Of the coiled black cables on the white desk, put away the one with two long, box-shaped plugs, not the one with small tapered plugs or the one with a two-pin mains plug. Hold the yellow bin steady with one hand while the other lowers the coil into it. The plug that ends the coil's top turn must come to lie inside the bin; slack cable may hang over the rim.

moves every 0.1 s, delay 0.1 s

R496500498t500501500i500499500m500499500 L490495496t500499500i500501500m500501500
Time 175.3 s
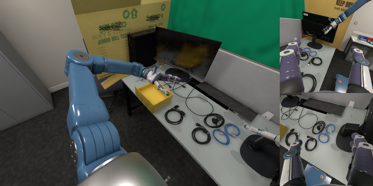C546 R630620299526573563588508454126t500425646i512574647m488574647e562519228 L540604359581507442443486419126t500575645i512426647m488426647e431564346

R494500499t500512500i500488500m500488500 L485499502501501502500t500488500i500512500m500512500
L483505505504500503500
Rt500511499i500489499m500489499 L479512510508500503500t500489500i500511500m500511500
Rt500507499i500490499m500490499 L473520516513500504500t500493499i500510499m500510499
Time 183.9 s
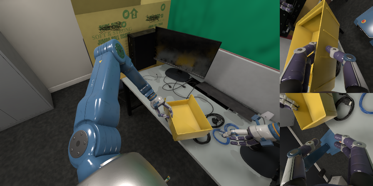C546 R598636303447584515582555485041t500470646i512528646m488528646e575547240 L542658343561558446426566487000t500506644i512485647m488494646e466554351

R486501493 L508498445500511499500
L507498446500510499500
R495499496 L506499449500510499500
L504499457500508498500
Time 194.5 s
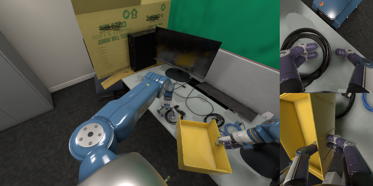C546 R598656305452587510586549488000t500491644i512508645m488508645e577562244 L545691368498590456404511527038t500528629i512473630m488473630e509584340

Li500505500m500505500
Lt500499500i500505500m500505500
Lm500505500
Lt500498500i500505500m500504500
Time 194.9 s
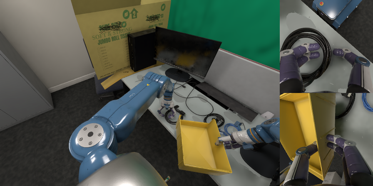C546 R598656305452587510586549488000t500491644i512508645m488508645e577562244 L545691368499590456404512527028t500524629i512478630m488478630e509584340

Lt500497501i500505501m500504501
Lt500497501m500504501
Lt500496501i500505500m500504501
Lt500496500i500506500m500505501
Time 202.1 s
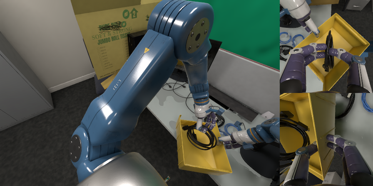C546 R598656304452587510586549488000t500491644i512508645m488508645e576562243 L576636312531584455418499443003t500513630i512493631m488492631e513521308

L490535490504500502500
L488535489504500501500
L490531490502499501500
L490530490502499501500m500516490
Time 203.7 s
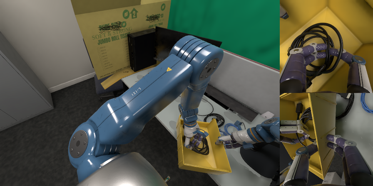C546 R598656305452587510587548488000t500491644i512508645m488508645e576561244 L569665306528587459418499443004t500514631i512493632m488493631e525537310

R486504484 Lt500491497i500506499m500505499
R486505485497500506500 Lt500507510i500489511m500489511
R487504487 Lt500533518i500461518m500460519
R487504487 Lt500552514i500441514m500446516
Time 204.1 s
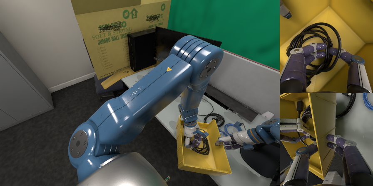C546 R598656304450586509586550488000t500491644i512508645m488508645e577562243 L569665306528587459418499442023t500522641i512482643m488482643e525537310

Lt500550505i500449506m500450506
Ri500480490m500478488 Lt500531498i500466497m500466497
Li500484496m500482495
Lt500506498
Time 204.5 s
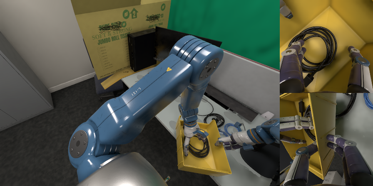C546 R598656304450586509586550488000t500491644i512508645m488508645e577562244 L569665306528587459418499442124t500571647i512430648m488430648e525537310

Lt500504499
Lt500504499
Lt500501500i500501500m500500499
L499495498t500488500i500512500m500512500
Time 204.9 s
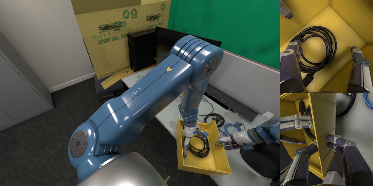C546 R598656304451586509586550488000t500491644i512508645m488508645e577562243 L569665306528587459418499442126t500575646i512427647m488427647e525537310

L501489499t500488500
L503477501500501499500t500490499i500510499m500512500
L505464502500502498500t500493499i500510499m500511500
L505455502501504495500t500494500i500511500m500511500
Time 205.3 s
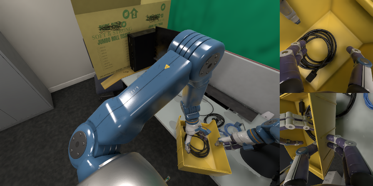C546 R597656304450586509586550488000t500491644i512508645m488508645e577562243 L571656307528587459417500444103t500562646i512441647m488442647e522531308

L502449501502507493500t500494500i500512500m500511500
L494458500503513492500t500493500i500512500m500511500
R488502489 L485472502504519490500t500493500i500512500m500511500
L478485503504521488500t500492500i500512500m500512500
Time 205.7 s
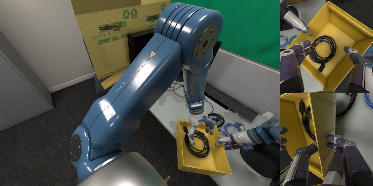C546 R597656304450586509586550488000t500491644i512508645m488508645e577562244 L570639309531585458409513460082t500554646i512455647m488455647e512519307

L473490505503522486500t500491500i500512500m500512500
L471492504501521483500t500491500i500512500m500512500
L471494503498519480500t500491500i500505500m500505500
L472497503497516478500t500491500i500505500m500505500
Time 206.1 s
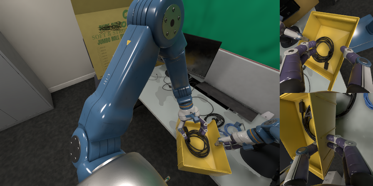C546 R597656304450586509586550488000t500491644i512508645m488508645e577562244 L559635310538577448408537488059t500544646i512468647m488467647e495519322

L472500504497514477500t500489500i500504500m500504500
L475506503498511480500t500489500
L480513503499507484500t500492499i500508499m500508499
L487521501500504490500i500501500m500501500
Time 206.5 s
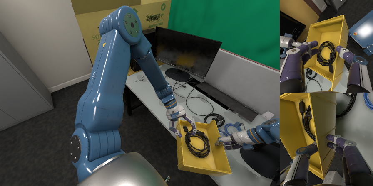C546 R598656304451587509586550488000t500491644i512508645m488508645e577562243 L551637311550561439422563501043t500532646i512472647m488472647e476531340

L493526500t500491498i500506499m500507499
L497528499500500500500t500499500i500497500m500498500
L498528499
L497525500
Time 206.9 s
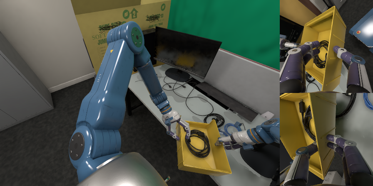C546 R598656304451586509586550488000t500491644i512508645m488508645e577562244 L550649311551559437425566502037t500528645i512473646m488474646e483540343

L496519500t500500501i500500501m500501500
L496511500t500496500i500504500m500505500
R487503487 L497504500
Lt500495500i500505500m500505500
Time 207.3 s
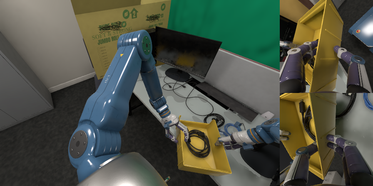C546 R598656304451586509586550488000t500491644i512508645m488508645e577562243 L549655311551559437425566502034t500526645i512474647m488476646e488544344

Lt500495500i500505500m500505500
Lt500495500i500505500m500505500
Lt500495500i500505500m500505500
Lt500498500i500505500m500505500
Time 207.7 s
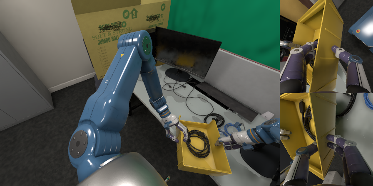C546 R598656304450586509586550488000t500491644i512508645m488508645e577562243 L550655311551560438425566502024t500521645i512480647m488481646e488544344

Lt500501500i500505500m500505500
Rt500523486m500477487 Li500505500m500505500
Li500505500m500505500
Li500505500m500505500
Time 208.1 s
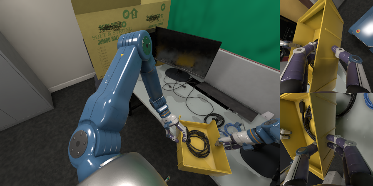C546 R597656304450586509586550488000t500491644i512508645m488508645e577562243 L550655311551560438425566502019t500523646i512485647m488487646e488544344

Li500505500m500505500
Li500505500m500505500
Li500505500m500505500
Li500505500m500505500
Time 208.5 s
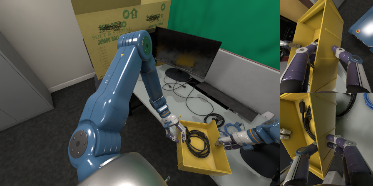C546 R597656304450586509586550488000t500491644i512508645m488508645e577562244 L550655311551560438425566502014t500523646i512491647m488492647e488544344

Li500505500
Lt500492497i500505497m500505497
Lt500481493i500511494m500511494
Lt500472487i500518489m500518489
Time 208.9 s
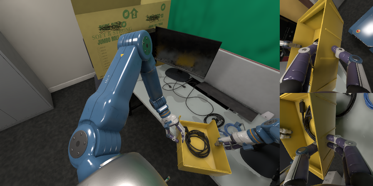C546 R597656304451586509586550488000t500491644i512508645m488508645e577562244 L550655311551560438425566502005t500519644i512494646m488499644e488544344

Lt500474487i500520488m500516490
Lt500474487i500522488m500515492
hold
Li500522488
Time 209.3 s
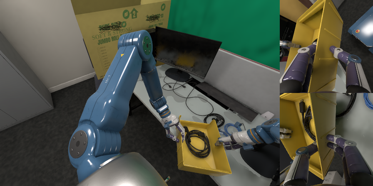C546 R598656304450586509586550488000t500491644i512508645m488508645e577562243 L549656311550560438424565502001t500517644i512495645m488501643e488543343

hold
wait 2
L497498500
L496498500
L496498500
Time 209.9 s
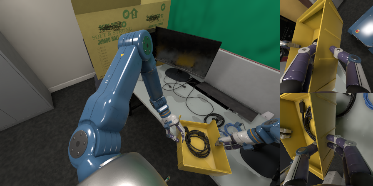C546 R597656304450586509586550488000t500491644i512508645m488508645e577562243 L549655311550560438424565502001t500517644i512495646m488501643e488543343

R488503488
Lt500476488m500515490
hold
R488505487498500503500t500517491i500486494m500484491
R490502491499500502500t500505498i500496499m500495498
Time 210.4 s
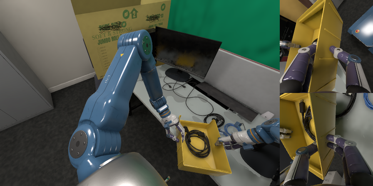C546 R598656304451587509586550488000t500491644i512508645m488508645e577562244 L549655311550560438424565502001t500516644i512495646m488501643e488543343

Rt500499500i500501500m500501500
Rt500497500i500504500m500504500
Rt500495500i500506500m500507501
Rt500482500i500519501m500519501
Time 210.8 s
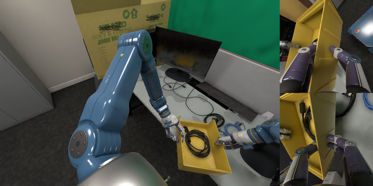C546 R598656304451587509586550488006t500487645i512511645m488511645e577562243 L549656311550560438424565502001t500516644i512494646m488501643e488543344

Ri500516501m500517501
Rt500488501 Li500523486
Rt500496500m500505500
Ri500502500
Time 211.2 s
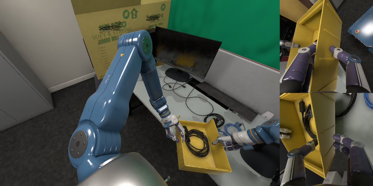C546 R597656304450586509585551488038t500472645i512526646m488527646e577562243 L549656311550560438424565502001t500516644i512494646m488501643e488543343

Rt500496500i500505500m500504500
R491496492
R491488492
R493477492
R495469491499499501500 L496497502
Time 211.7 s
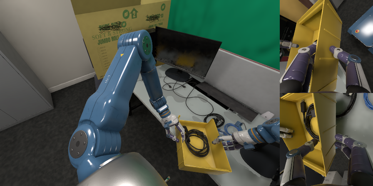C546 R597652304450586509585551488045t500468645i512531646m488531646e576558243 L549656311550560438424565502001t500516644i512494646m488501643e488543343

R501463488 L495498506500499498500
R506462484499500502500 L494499514500498498500
R508467482498500503500 L492500526499496498500
R506475483 L489500537499494498500t500477489m500516490
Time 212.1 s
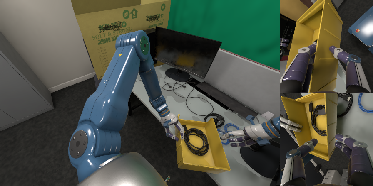C546 R603636302451587510586550488046t500468645i512531646m488531646e577549240 L548656316551560438424565500001t500516644i512494646m488501643e483546346

R502483485497500503500 L486501546499492498500
R496493487 L484501550499491498500
R491500488 L482500551499491498500
L481498550499491498500
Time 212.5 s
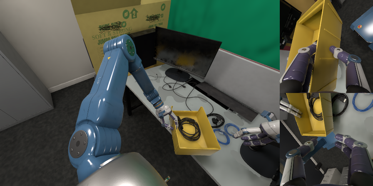C546 R608627300451586509586550488046t500468645i512531646m488531646e578548238 L544658335559558443425566491001t500516644i512494646m488502643e469552350

L479497549500490499500
L477496548500489499500
L475495546500488498500
L473494546501488498500
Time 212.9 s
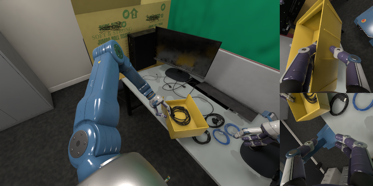C546 R607627300450586509585551488046t500468645i512531646m488531646e578548238 L537658357566557452428566479001t500516644i512494646m488502643e457558352

L470493544501488499500
L468494542501488499500
R490505490 L465495540501488499500
L463497538501488498500
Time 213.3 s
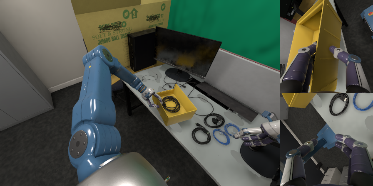C546 R607627300450586509585551488046t500468645i512531646m488531646e578548238 L526658377574558465433566467001t500516644i512494646m488502643e447564351

L461499535501488498500
L460502532501488499500
L460505529501488499500
L463507526502489499500
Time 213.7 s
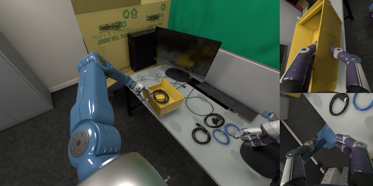C546 R607628300450586509585551488046t500468645i512531646m488531646e578548238 L511661393579557478439566456001t500516644i512494646m488502643e442570351

L472507519502492499500
L481508511502494499500
L490510504
L495510500i500524485m500516489
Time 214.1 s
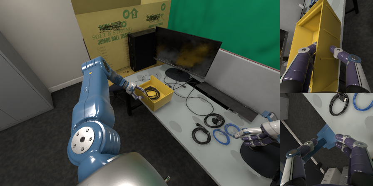C546 R607627300450586509585551488046t500468645i512531646m488531646e578548238 L501667402581557487445566450001t500516644i512494646m488502643e447575352

L497508497
L498506497501499499500
L497501497
L498497497
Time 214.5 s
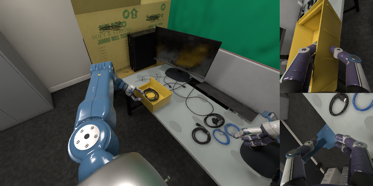C546 R607627300450586509585551488046t500468645i512531646m488531646e578548238 L501673402581557487445566449001t500516644i512494646m488502643e452579353

hold
hold
hold
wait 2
L498494496
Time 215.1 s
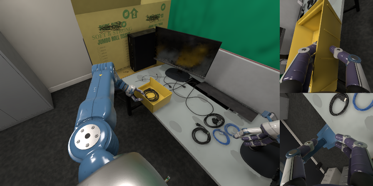C546 R607628300450586509585551488046t500468645i512531646m488531646e578548238 L501673402581557487445566450001t500516644i512494646m488502643e452579353

hold
hold
Lt500479490i500523486
Lt500489496i500512494m500508495
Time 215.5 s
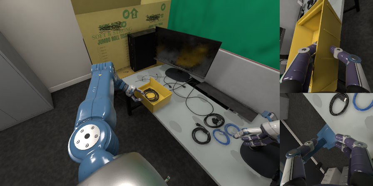C546 R607628300450586509585551488046t500468645i512531646m488531646e578548238 L501673402581557487445566449001t500516644i512494646m488502643e452578353

Lt500501500i500499500m500499500
Lt500502500i500498500m500498500
Lt500504500i500496500m500496500
Lt500512500i500482499m500479501
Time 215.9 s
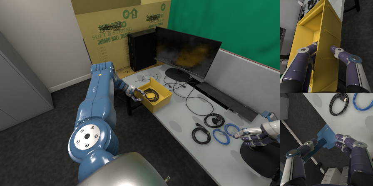C546 R607627300450586509585551488046t500468645i512531646m488531646e578548238 L501672402581557487445567450007t500520644i512492646m488500643e452578353

Lt500518501i500477499m500472502
Lt500513501i500482500m500476502
Lt500503501i500492501m500487502
Lt500495501
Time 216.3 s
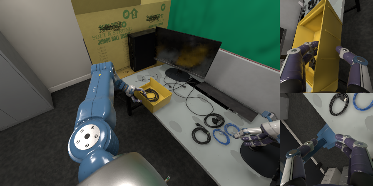C546 R607628300450586509585551488046t500468645i512531646m488531646e578548238 L501672402582557488446567450044t500534645i512472646m488474646e451578353

R490504490
Lt500496500
Lt500500499i500499500m500498500
L497493498500500500500t500507500i500493500m500492500
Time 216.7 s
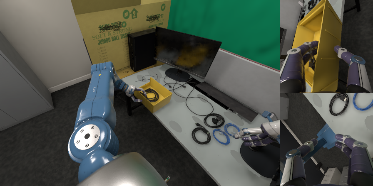C546 R607627300450586509585551488046t500468645i512531646m488531646e578548238 L501672402582557488446567450039t500529645i512472647m488473646e452578353

L498488498500500499500
L498479498500500497500i500494500
L498469499500500495500
L501460501499500494500
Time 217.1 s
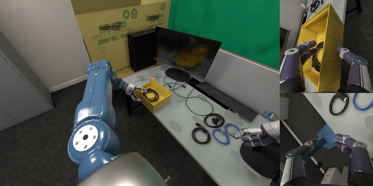C546 R607628300450586509585551488046t500468645i512531646m488531646e578548238 L501665402584553487448570450053t500536646i512466647m488466646e446575352

L506454504498500493500
L509454505498500493500
L510458505499500494500
L508467503500500495500
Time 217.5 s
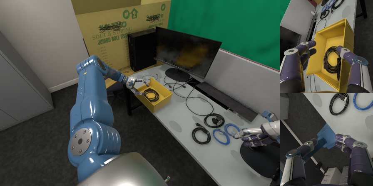C546 R607628300450586509585551488046t500468645i512531646m488531646e578548238 L506649406588544486455573449054t500537646i512465647m488465646e440570350

L503477500500500496500
L500485498
hold
hold
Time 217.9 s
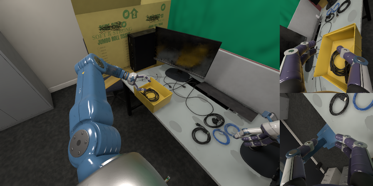C546 R607627300450586509585551488046t500468645i512531646m488531646e578548238 L508644407590541485458575449054t500537646i512465647m488465646e440569350

hold
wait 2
L496496495
hold
hold
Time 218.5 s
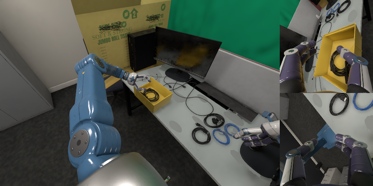C546 R607627300450586509585551488046t500468645i512531646m488531646e578548238 L508644407590541486458575449054t500537646i512465647m488465646e440570350

hold
hold
hold
hold
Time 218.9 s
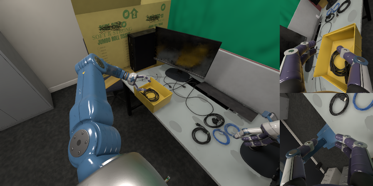C546 R607627300450586509585551488046t500468645i512531646m488531646e578548238 L508644407590541486458575449054t500537646i512465647m488465646e440570350

hold
hold
hold
hold
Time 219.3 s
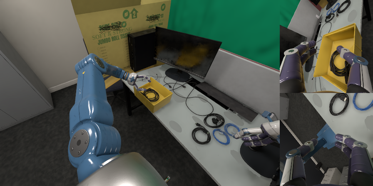C546 R607627300450586509585551488046t500468645i512531646m488531646e578548238 L508644407590541486458575449054t500537646i512465647m488465646e440570350

done
